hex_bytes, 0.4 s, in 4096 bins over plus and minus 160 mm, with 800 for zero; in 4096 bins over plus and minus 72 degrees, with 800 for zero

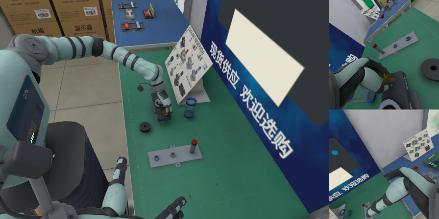R -13 273 107, 27 48 83, 82 33 -46, 81, tips 13 -10 103, 18 89 104, 3 90 105. L 18 715 638, 0 100 1, -68 -1 73, 15, tips 13 -26 104, 20 -54 106, 5 -52 105. Base. Camera 801, 2 74 67, 100 -3 0

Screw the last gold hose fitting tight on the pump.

8008008008008008000008008008008008008008008008007F98027F27FD801D02FF07FE7DF7F27FC8187F37FB8197F7800800800
